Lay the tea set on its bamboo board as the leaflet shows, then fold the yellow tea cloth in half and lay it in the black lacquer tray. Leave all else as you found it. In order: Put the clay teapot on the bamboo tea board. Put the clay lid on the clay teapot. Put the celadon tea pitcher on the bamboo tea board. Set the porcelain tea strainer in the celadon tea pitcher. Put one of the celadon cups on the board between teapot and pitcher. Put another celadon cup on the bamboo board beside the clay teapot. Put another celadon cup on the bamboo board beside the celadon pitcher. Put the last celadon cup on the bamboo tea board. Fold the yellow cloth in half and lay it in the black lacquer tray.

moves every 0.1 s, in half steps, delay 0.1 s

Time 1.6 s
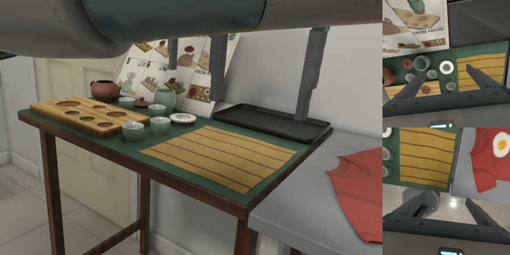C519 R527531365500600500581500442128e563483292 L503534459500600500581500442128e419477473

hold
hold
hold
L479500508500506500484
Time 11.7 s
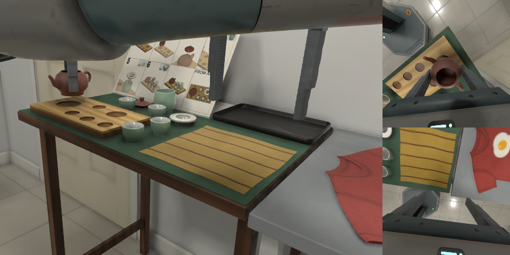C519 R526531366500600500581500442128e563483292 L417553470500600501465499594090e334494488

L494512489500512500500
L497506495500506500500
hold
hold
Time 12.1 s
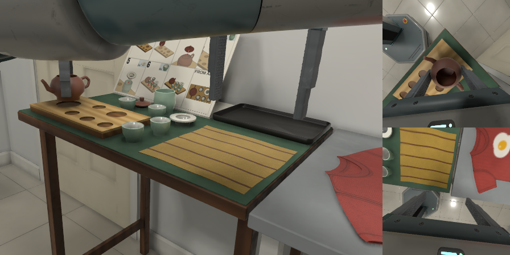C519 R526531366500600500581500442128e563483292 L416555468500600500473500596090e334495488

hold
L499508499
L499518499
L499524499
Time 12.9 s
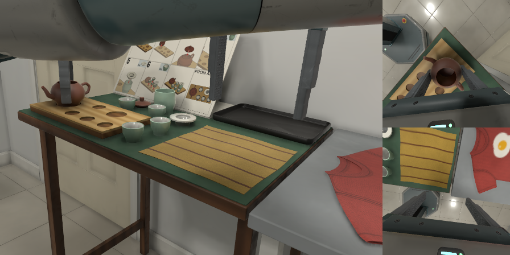C519 R526531366500600500581500442128e563483292 L416560468500600500473500596090e333498488

hold
hold
L499498499501500499516
hold
hold
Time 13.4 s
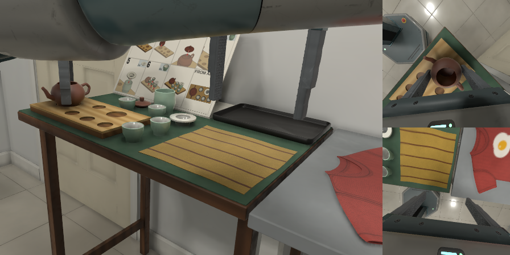C519 R526531366500600500581500442128e563483292 L416560468500600500473500596106e333498488

hold
L499486499
L499464499
L500426500
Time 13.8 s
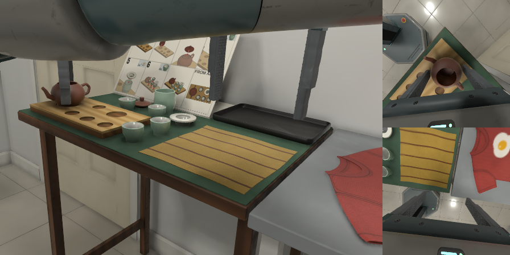C519 R526531366500600500581500442128e563483292 L416559468500600500473500596106e333498488

L500386500
L526388513500492500500
L569430534499478501500e573456514
L609484555499464501460
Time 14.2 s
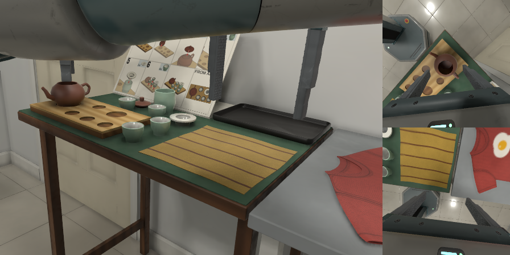C519 R526531366500600500581500442128e563483292 L418542470501600501471500596106e335490488

L633522568499458501460
L642538573500456500460
L644544573501454499468
L637546569504456498500
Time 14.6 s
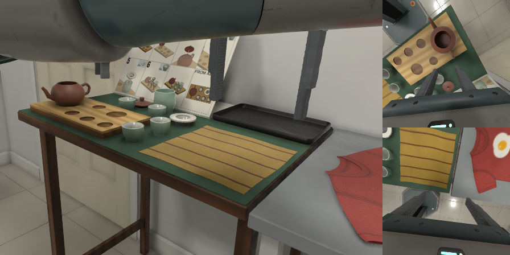C519 R527531366500600500581500442128e563483292 L440545481499600499449501586042e354489491

L625546564504460498500
L601542552504468498500e596514492
L566538534503478497500e568514493
L532530518
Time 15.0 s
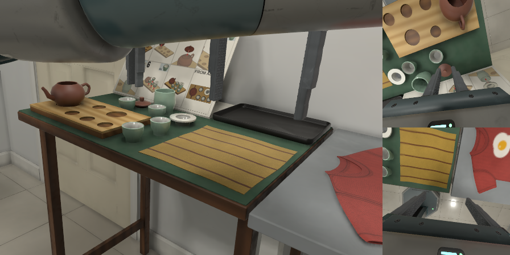C519 R527531366500600500581500442128e563483292 L461552491499600499431500572034e375492491

L512520508
L503510503501498499500
hold
hold
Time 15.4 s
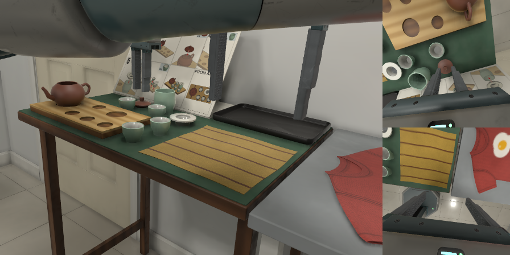C519 R527531366500600500581500442128e563483292 L464556492500600500428500570034e379494490

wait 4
L497498500
L496498502
hold
hold
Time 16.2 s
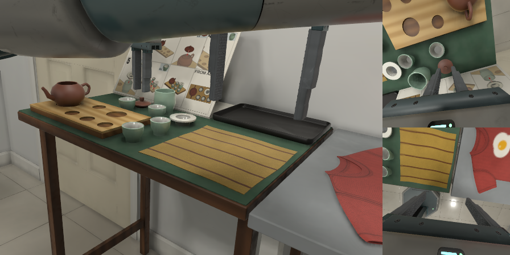C519 R527531366500600500581500442128e563483292 L464556493500600500428500570034e379494490

hold
L497516497
L498532496
L498540496
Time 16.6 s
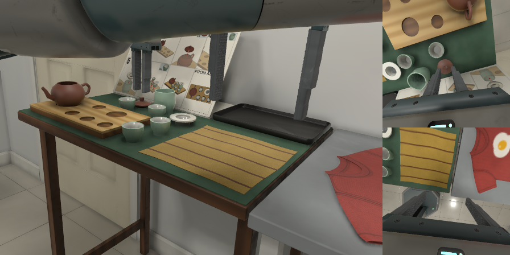C519 R527531366500600500581500442128e563483292 L464557492500600500428500570034e379494490

L500534497
L500522497
L499512499500500500473
L499504499
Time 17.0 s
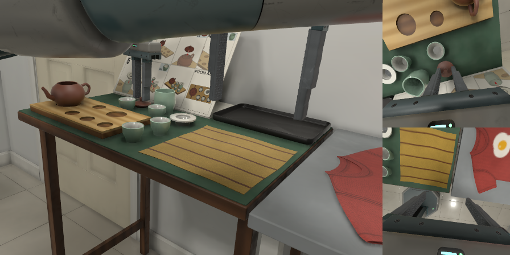C519 R527531366500600500581500442128e563483292 L464563492500600500428500570034e379498490

hold
hold
L497496500
L497474500
L497446500
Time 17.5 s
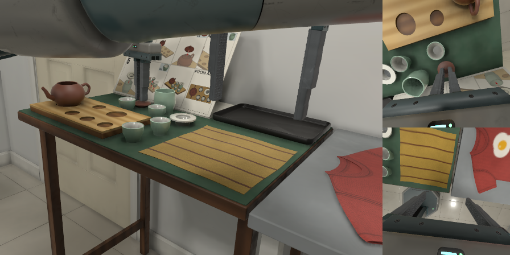C519 R527531366500600500581500442128e563483292 L464563492500600500428500570013e379498490

L497402497
L488374492e501434499
L458370478e470428500
L420394461
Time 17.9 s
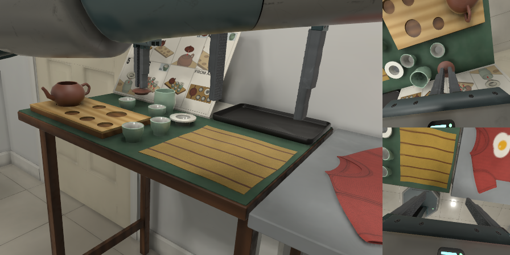C519 R527531366500600500581500442128e563483292 L464550492500600500428500570013e379491490

L383436441
L360470431
L348494426
L347502425e365504492
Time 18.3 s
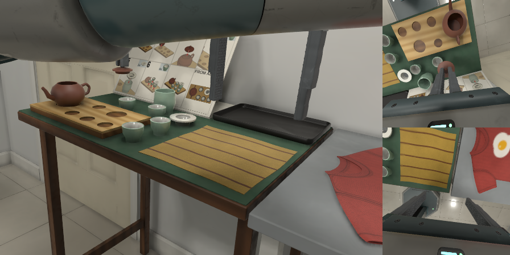C519 R527531366500600500581500442128e563483292 L448536484501600501428500570013e364484491

L356508427
L372512436
L405518453
L439520469
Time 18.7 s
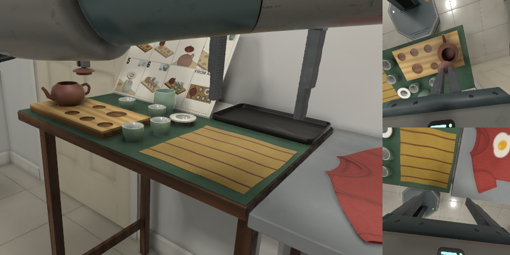C519 R526531366500600500581500442128e563483292 L424537472501600501428500570013e341485489

L469516483
L487510491
L494504495
hold
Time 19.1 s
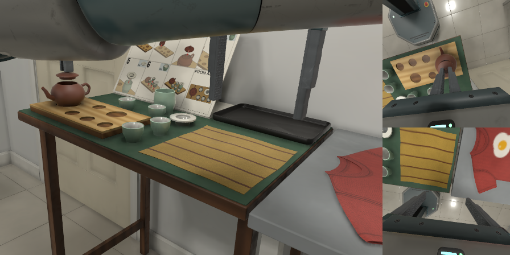C519 R527531366500600500581500442128e563483292 L416540469500600500428500570013e334487488

hold
hold
L499510499
L499520499
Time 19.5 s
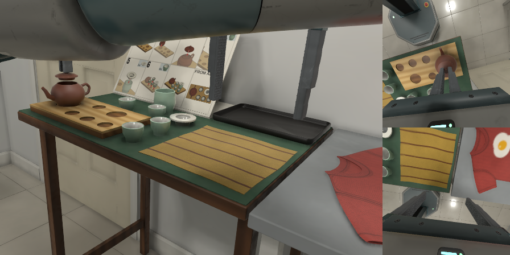C519 R526531366500600500581500442128e563483292 L416541468500600500428500570013e334488488

L499524499
L500522500
L500514500
L499508499
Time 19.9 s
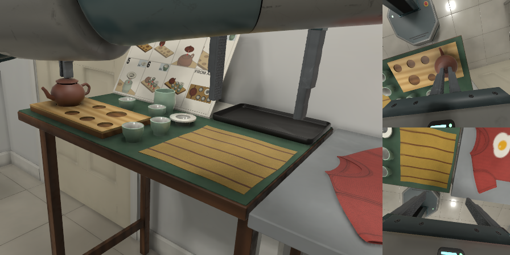C519 R526531366500600500581500442128e563483292 L416544468500600500428500570013e334489488

hold
L499500499
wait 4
L500500497
hold
hold
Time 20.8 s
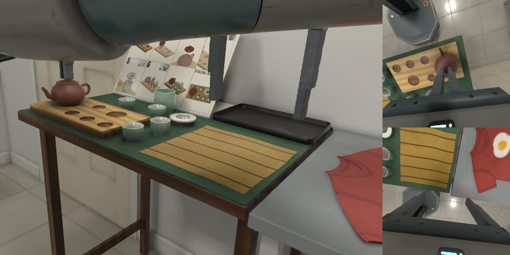C519 R526531366500600500581500442128e563483292 L416545468500600500428500570013e334490488

hold
hold
L499500499500500500518
hold
